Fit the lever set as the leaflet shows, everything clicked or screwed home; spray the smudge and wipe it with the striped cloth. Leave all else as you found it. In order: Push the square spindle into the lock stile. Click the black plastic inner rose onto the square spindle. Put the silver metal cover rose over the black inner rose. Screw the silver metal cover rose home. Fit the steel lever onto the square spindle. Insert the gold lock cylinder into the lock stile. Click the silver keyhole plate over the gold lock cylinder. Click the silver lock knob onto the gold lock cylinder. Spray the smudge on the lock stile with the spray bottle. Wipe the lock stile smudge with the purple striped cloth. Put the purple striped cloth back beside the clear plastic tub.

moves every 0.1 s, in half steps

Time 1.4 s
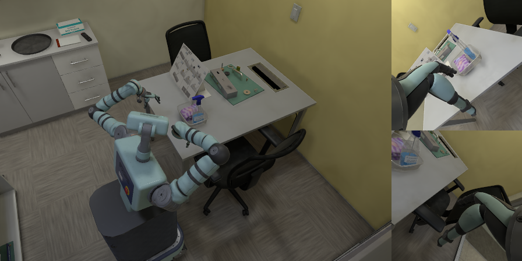C549 R498795485500600500586500551081t513490603i518589604m503590605e523730417 L429797564500600500414500449081t513510603i518411604m503411605e347789536

R499498498 L498496496
R498492496 L498492496e497490499
R498478495e489476496 L498480496e491468495
R496464495502500499500e481456491 L496466495502500499500e486446493
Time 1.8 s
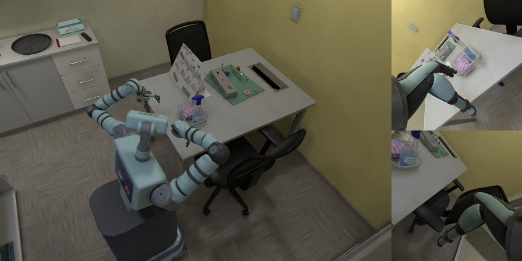C549 R499794485500600500586500551081t513490603i518589604m503590605e522727416 L429795564500600500414500449081t513510603i518411604m503411605e346786536

R496454495e476446491 L496454495e486434493
R498448495e478444490 L496446495e488428499
R500446496e480444489 L498442496e491428500
R501450497e481448491 L501448497e494436501
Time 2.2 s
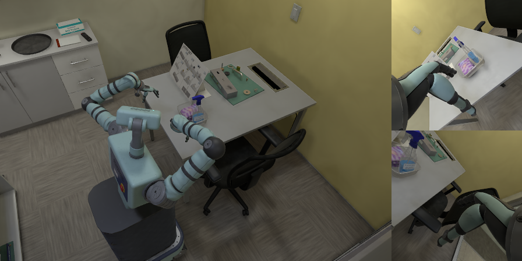C549 R498782485500600500586500551081t513490603i518589604m503590605e517714413 L428784564501600500414501449081t513510603i518411604m503411605e344770535

R502456499e482454495 L502456499e494444501
R502460499e486458498 L501458497e496450500
R499460498e488458497 L501458497e496450500
R498458496e488458497 L501458497e496450500
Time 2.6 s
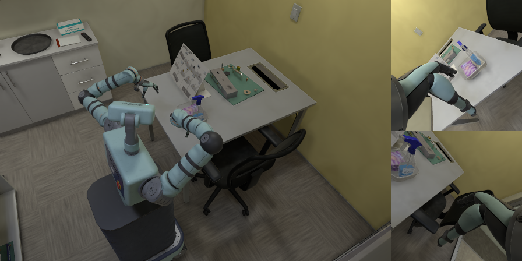C549 R498773485500600500586500551081t513490603i518589604m503590605e513704411 L429774564500600500414500449081t513510603i518411604m503411605e342758535

R500458496e487456495 L498458496e496450500
R501460497e486458498 L498458496e496452500
R501462497e488460499 L501460497e498454501
R501462497e488460499 L502462499e499454503
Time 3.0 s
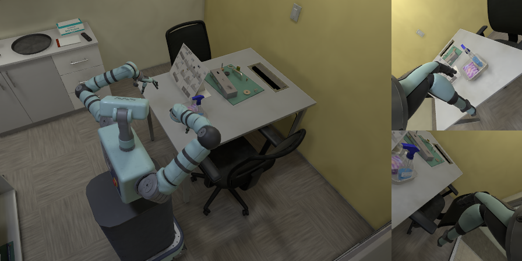C549 R498763485500600500586500551081t513490603i518589604m503590605e510694410 L429765564500600500414500449081t513510603i518411604m503411605e342747535

R502468499e490462502 L502468499e498456501
R501482497e494474505 L501480497e498470501
R501494497500500500500e495488504 L501492497500500500500
hold
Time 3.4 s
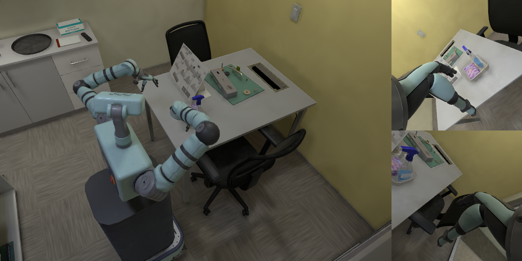C549 R498761485500600500586500551081t513490603i518589604m503590605e509688410 L429762564500600500414500449081t513510603i518411604m503411605e341740535

hold
hold
hold
B500500501
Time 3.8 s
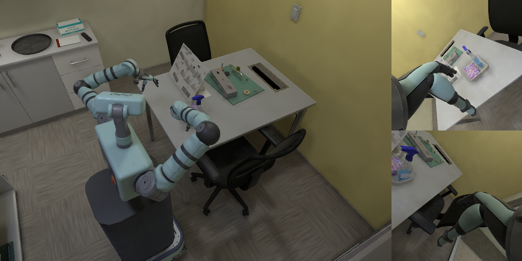C549 R499761485500600500586500551081t513490603i518589604m503590605e509688410 L429762564500600500414500449081t513510603i518411604m503411605e341740535

B499497505
B498494511
L499494494 B496490518
B495486524
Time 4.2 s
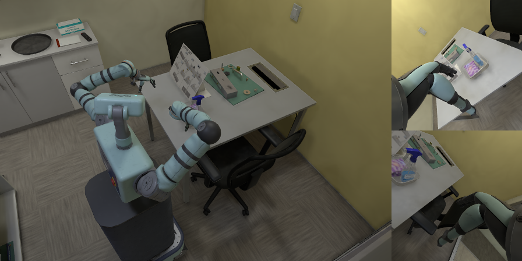C549 R497761486500600500584500554081t513490603i518589604m503590605e510688410 L424762562500600500416500445081t513510603i518411604m503411605e338740530

B494482531
B493478538
B491475544
B491472549
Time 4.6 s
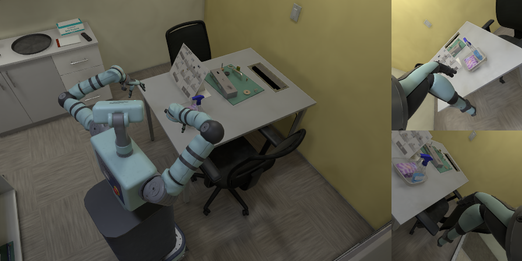C549 R492761484500600500578500563081t513490603i518589604m503590605e513688411 L412762552500600500422500437081t513510603i518411604m503411605e329740510

B490469554
B489466559
B488463564
B488460568
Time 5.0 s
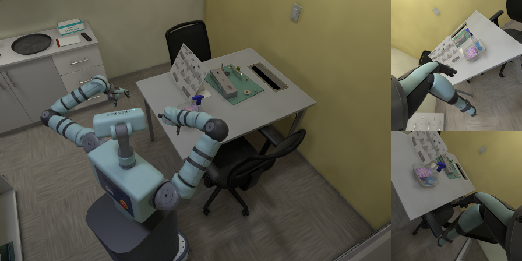C549 R483761481500600500563500578081t513490603i518589604m503590605e518688414 L390762531500600500437500422081t513510603i518411604m503411605e319740478

B488458572
B487457575
B487456577
B487454580
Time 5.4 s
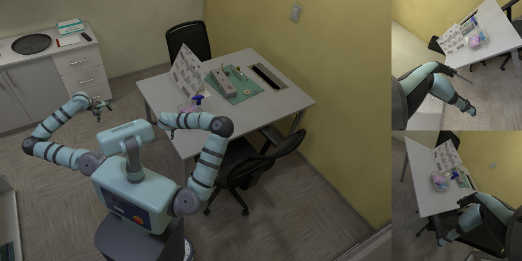C549 R473760475500600500543500590081t513490603i518589604m503590605e523688418 L372762502500600500457500410081t513510603i518411604m503411605e315740434

B486453581
B486453582
B486453582
B486453581
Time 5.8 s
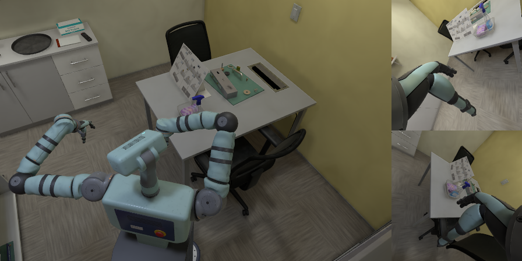C549 R466760468500600500522500598081t513490603i518589604m503590605e528688424 L361762471500600500479500402081t513510603i518411604m503411605e322740387

B487453580
B487454579
R503498501 B487455578
B487457575
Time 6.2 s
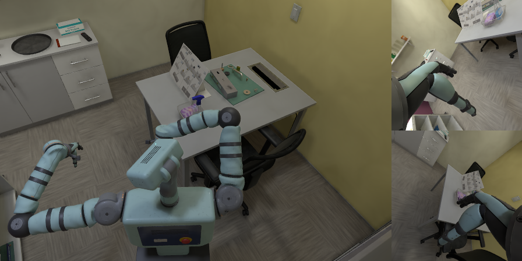C549 R461760458500600500497500600081t513490603i518589604m503590605e531688431 L358762435500600500503500400081t513510603i518411604m503411605e341740344

B487459572
B488461567
B489463563
B490466559
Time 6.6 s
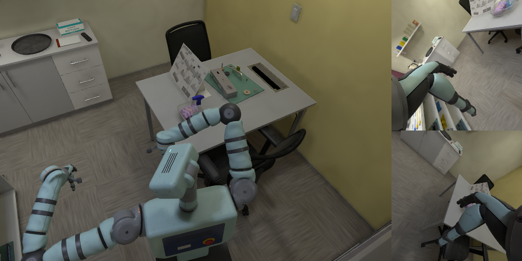C549 R458760447500600500474500596081t513490603i518589604m503590605e532688437 L363762401500600501527501404081t513510603i518411604m503411605e365740312

B490469554
B491472549
B492475544
B493479537
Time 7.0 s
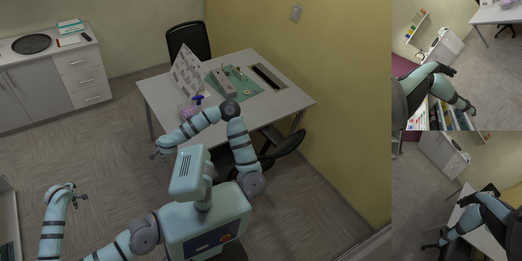C549 R457760441500600500460500591081t513490603i518589604m503590605e532688442 L370762381500600500541500409081t513510603i518411604m503411605e386740292

B494483531
B495486524
B496490517
B498494511
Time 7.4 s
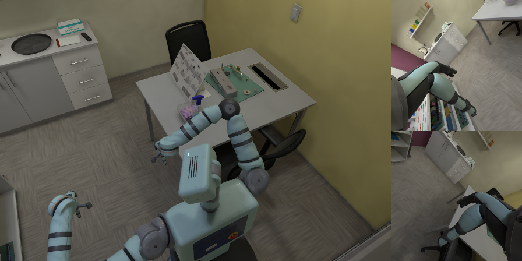C549 R457760438500600500454500589081t513490603i518589604m503590605e532688444 L375762372500600500547500412081t513510603i518411604m503411605e398740284

B499497505
B499492500
B496480499
B493467500
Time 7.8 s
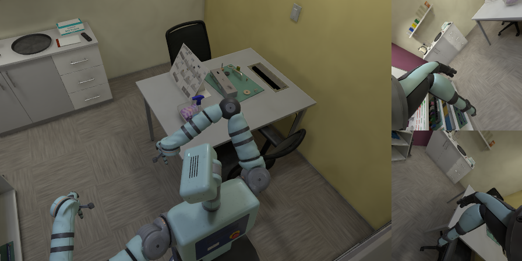C549 R458761438501600500453500588081t513490603i518589604m503590605e536688446 L376763373501600501547500412081t513510603i518411604m503411605e404740284

B491456500
B490447500
B489443500
B488443500
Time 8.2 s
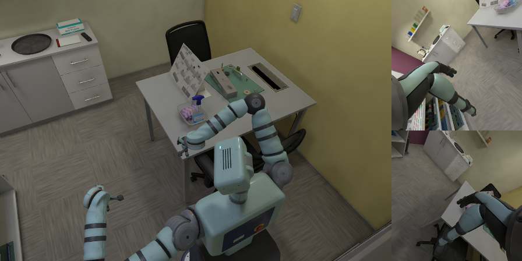C549 R487760447500600500453500588081t513490603i518589604m503590605e559688452 L405761381499600500547500412081t513510603i518411604m503411605e425740291

B489446500
B491454500
B493464500
B495476500
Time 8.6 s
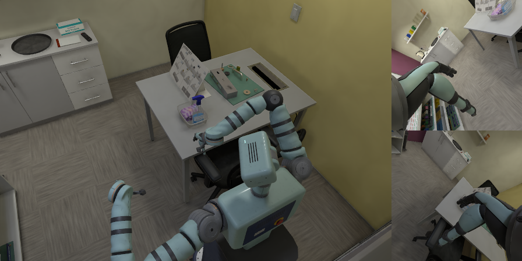C549 R505760452500600500453500588081t513490603i518589604m503590605e578688458 L423761387500600500547500412081t513510603i518411604m503411605e446740297

B498489500
hold
hold
hold
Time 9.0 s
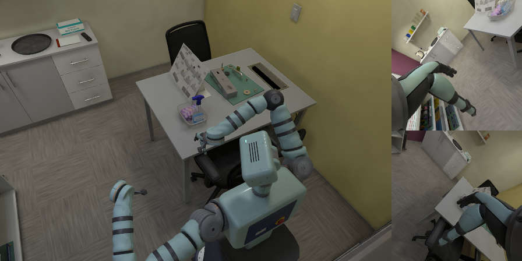C549 R505761452500600500453500588081t513490603i518589604m503590605e580688459 L422762387500600500547500412081t513510603i518411604m503411605e448740298

hold
hold
hold
hold
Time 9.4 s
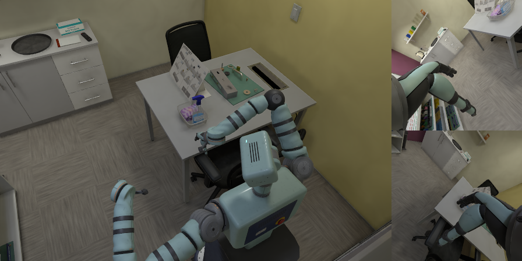C549 R506760452500600500453500588081t513490603i518589604m503590605e581688459 L424762387500600500547500412081t513510603i518411604m503411605e448740297

hold
hold
hold
B500497500
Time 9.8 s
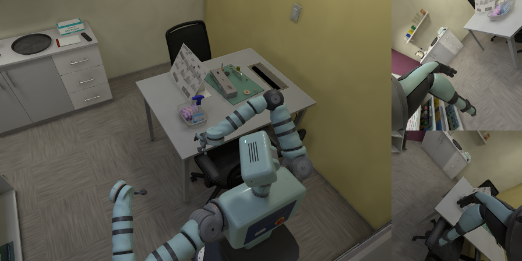C549 R505761452500600500453500588081t513490603i518589604m503590605e581688459 L423762387500600500547500412081t513510603i518411604m503411605e448740297

B500491500
B500484499
B500478499
B499472499
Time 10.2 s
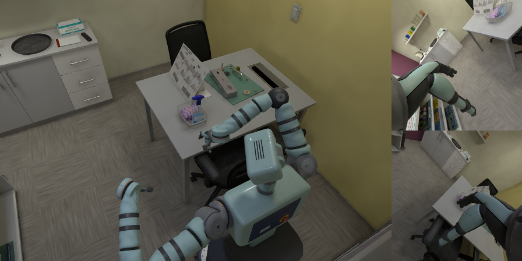C549 R512760456500600500453500588081t513490603i518589604m503590605e587688462 L430762391500600500547500412081t513510603i518411604m503411605e454740301

B499465499
B500459499
B500454499
B499449498
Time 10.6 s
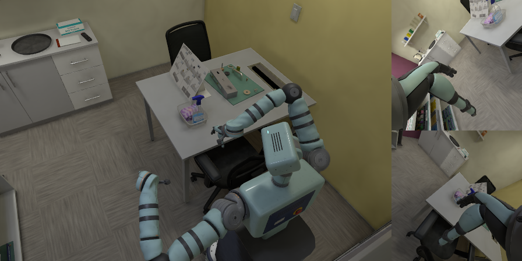C549 R530760465500600500454500589081t513490603i518589604m503590605e603688470 L447762400500600500547500411081t513510603i518411604m503411605e469740309

B499445498
B499441498
B499437498
B499435498
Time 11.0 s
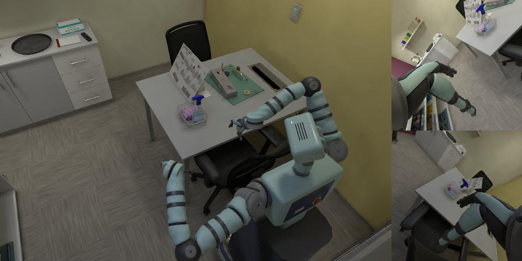C549 R551760476500600500454500589081t513490603i518589604m503590605e627688482 L468762411500600500546500411081t513510603i518411604m503411605e493740322

B499433498
B499431497
B499429497
B499429498
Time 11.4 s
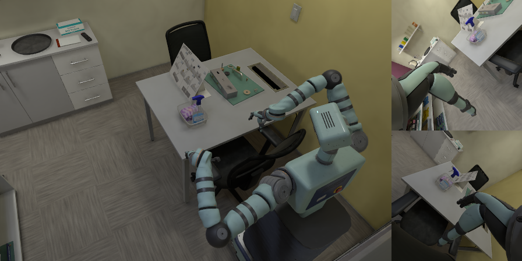C549 R583760492500600500455500589081t513490603i518589604m503590605e655688495 L500762428500600500545500411081t513510603i518411604m503411605e520740336

B499430498
B499431498
B500432498
B500435497
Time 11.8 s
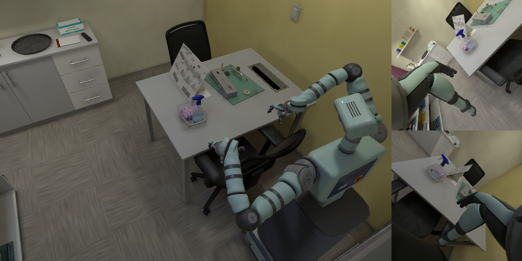C549 R612760506500600500456500590081t513490603i518589604m503590605e683688509 L528762442500600500545500411081t513510603i518411604m503411605e547740351

B499438497
B499441498
B499444499
B499449499
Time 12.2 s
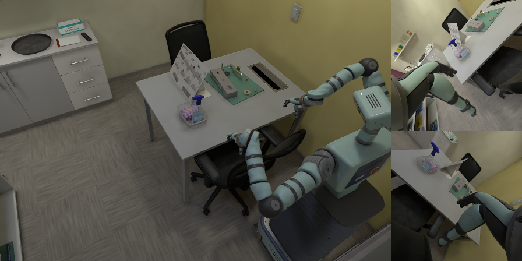C549 R633760516500600500456500590081t513490603i518589604m503590605e708688520 L549762453500600500544500410081t513510603i518411604m503411605e571741363

B499455498
B500460498
B500465499
B500471499
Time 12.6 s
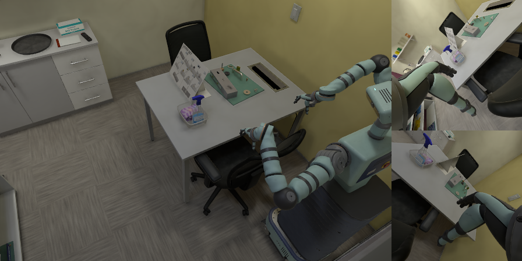C549 R652760525500600500456500590081t513490603i518589604m503590605e725688528 L567762463500600500544500410081t513510603i518411604m503411605e587740372

B500478499
B500484500
B499491500
B500495500
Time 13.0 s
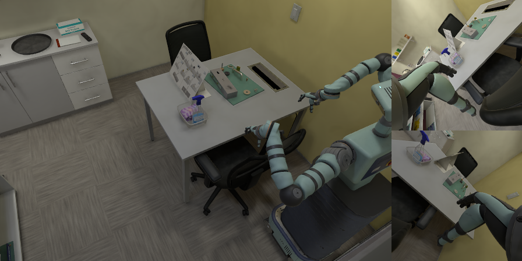C549 R658760528500600500457500590081t513490603i518589604m503590605e732688531 L573762465500600500544500410081t513510603i518411604m503411605e594740375

B504492502
B508482506
B513470509
B518460511
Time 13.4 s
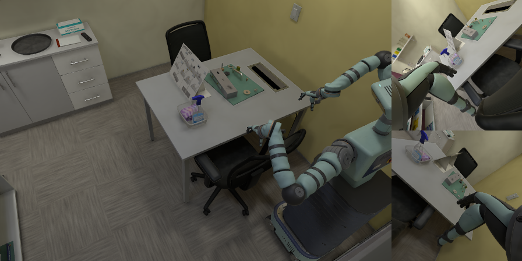C549 R659760531501600501455500589081t513490603i518589604m503590605e737688538 L576763468501600501545501411081t513510603i518411604m503411605e600740380

B521452513
B523446515
B525444516
B525445516
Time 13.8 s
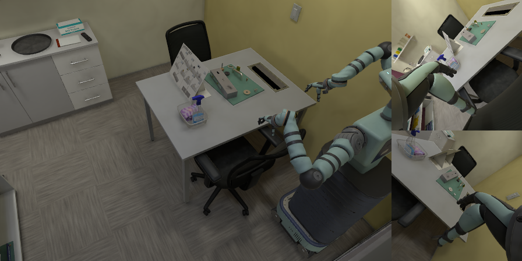C549 R676760553500600500451500587081t513490603i518589604m503590605e749688559 L595761485500600500550500413081t513510603i518411604m503411605e620740394

B523448515
B520453514
B517460512
B513470509
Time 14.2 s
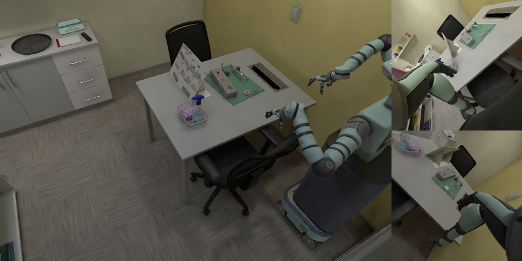C549 R685761568500600500447500585081t513490603i518589604m503590605e758688577 L608762497500600500553500415081t513510603i518411604m503411605e637741407

B508481505
B504492502
hold
hold
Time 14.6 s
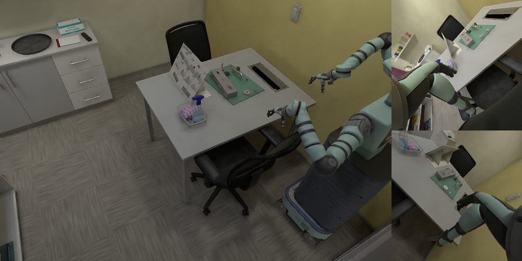C549 R686760570500600500447500585081t513490603i518589604m503590605e760688582 L609762498500600500554500416081t513510603i518411604m503411605e641741411

hold
hold
hold
hold
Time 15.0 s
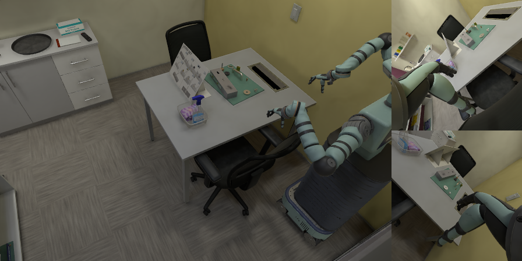C549 R686760570500600500447500585081t513490603i518589604m503590605e760688582 L609762498500600500554500416081t513510603i518411604m503411605e640740411

hold
hold
hold
B503499507
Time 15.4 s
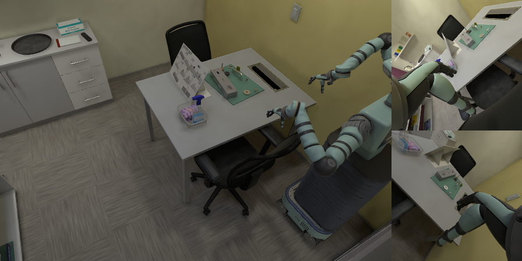C549 R685760569500600500446500584081t513490603i518589604m503590605e760688582 L609762498500600500554500416081t513510603i518411604m503411605e641740411

B507497520
L504496505 B512494534
B517492545
B521490555
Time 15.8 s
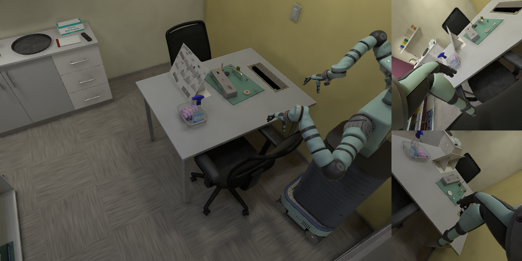C549 R676760568500600500437500578081t513490603i518589604m503590605e751688589 L608762488500600500563500422081t513510603i518411604m503411605e648740407

B523489563
B525489569
B527489572
B527489572
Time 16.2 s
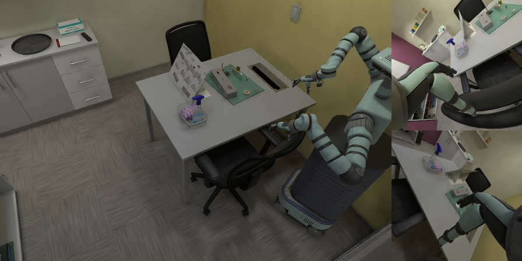C549 R658760563500600500422500562081t513490603i518589604m503590605e728688599 L609762471500600500578500438081t513510603i518411604m503411605e665740399

B525489568
B523490562
B520491554
B516493544
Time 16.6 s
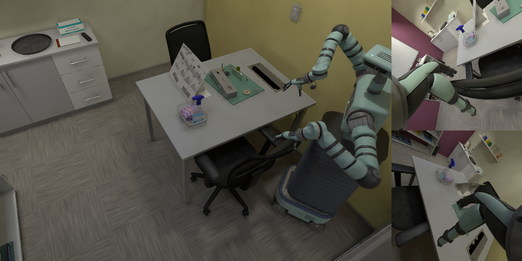C549 R646761557500600500413500549081t513490603i518589604m503590605e705688603 L613762458500600500588500452081t513510603i518411604m503411605e683740396

B511495532
B506497518
B503498508
B502497510
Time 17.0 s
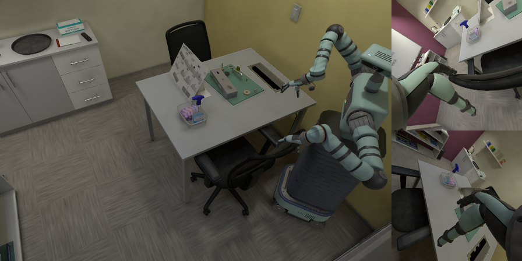C549 R641760553500600500409500542081t513490603i518589604m503590605e697688604 L615762451500600500591500458081t513510603i518411604m503411605e689741396

B504493522
B507488536
B509484547
B511482557
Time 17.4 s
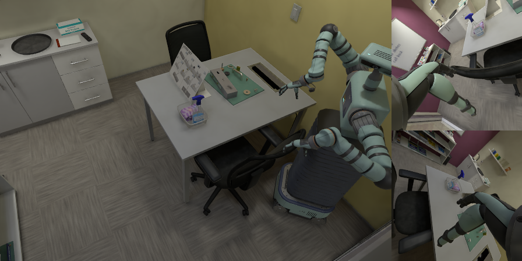C549 R638760549500600500406500533081t513490603i518589604m503590605e689688605 L622762445500600500594500467081t513510603i518411604m503411605e701740397

B513480565
B514478570
B514477573
B514477573
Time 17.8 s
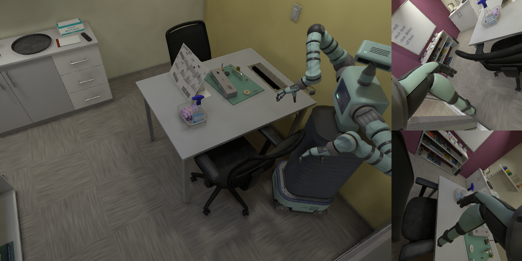C549 R632760538500600500401500512081t513490603i518589604m503590605e670688604 L639762434500600500599500488081t513510603i518411604m503411605e726740403

B514478570
B513480564
B511482557
B509485547
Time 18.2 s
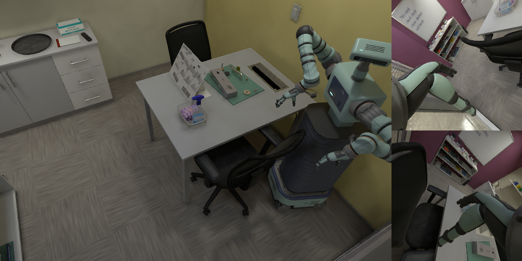C549 R629761527500600500400500490081t513490603i518589604m503590605e653688599 L658762426500600500599500510081t513510603i518411604m503411605e749740414

B507488536
B504492523
B501497510
hold
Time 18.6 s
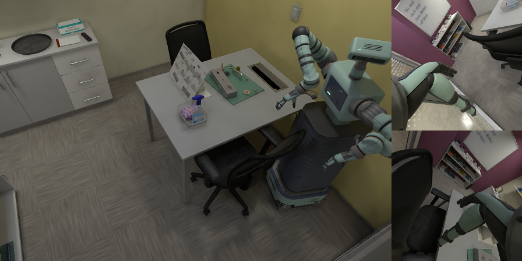C549 R628761524500600500401500484081t513490603i518589604m503590605e647688597 L664762425500600500599500516081t513510603i518411604m503411605e757741420

hold
hold
hold
R499498507
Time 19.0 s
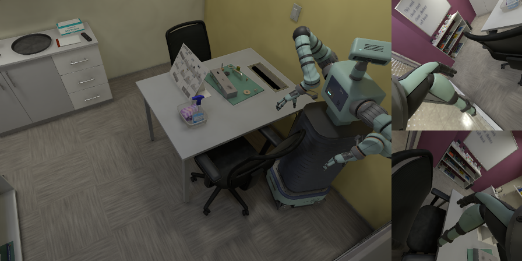C549 R629760523500600500401500484081t513490603i518589604m503590605e647688597 L664762424500600500599500516081t513510603i518411604m503411605e757740419

hold
hold
hold
hold
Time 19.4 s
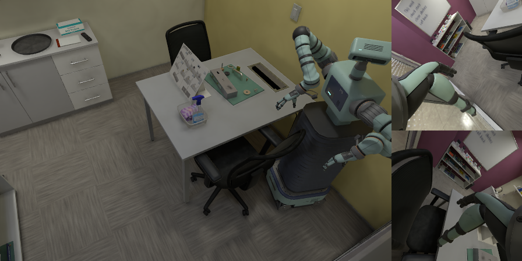C549 R629760524500600500401500484081t513490603i518589604m503590605e647688597 L664762425500600500599500516081t513510603i518411604m503411605e757740419

hold
B503492500
B508479500
B511468500
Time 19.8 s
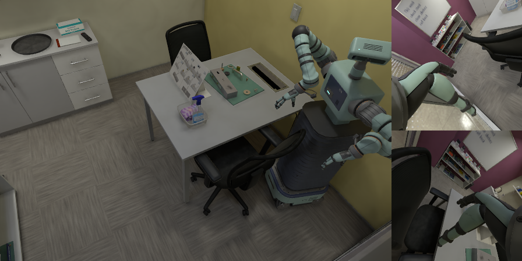C549 R627760527499600501401500484081t513490603i518589604m503590605e644688601 L662762428499600501599501516081t513510603i518411604m503411605e754740423

B512466499
B510473499
B505487500
hold
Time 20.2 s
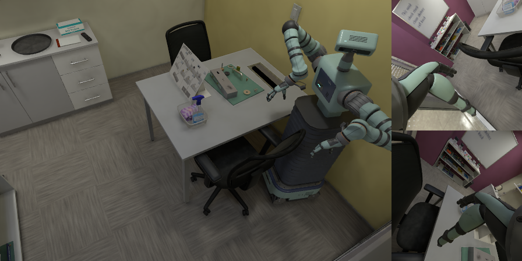C549 R619761542501600499401501485081t513490603i518589604m503590605e639688611 L654761443500600499599500516081t513510603i518411604m503411605e748740434

hold
hold
hold
hold
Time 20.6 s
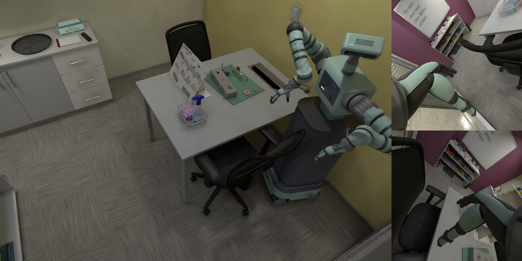C549 R622760536500600501401500484081t513490603i518589604m503590605e639688611 L657762437499600501599500516081t513510603i518411604m503411605e749740433

hold
hold
hold
hold
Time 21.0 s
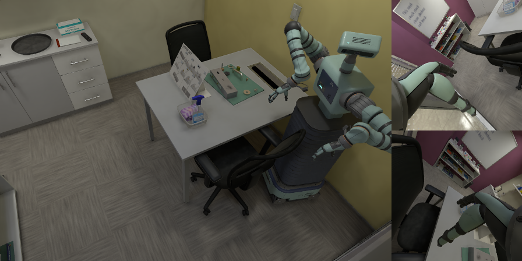C549 R621761538500600500401500484081t513490603i518589604m503590605e639688611 L656762439500600500599500516081t513510603i518411604m503411605e749740433

hold
R499498507499502498500
R497502512494508492500
R496506515488514483500e493506514
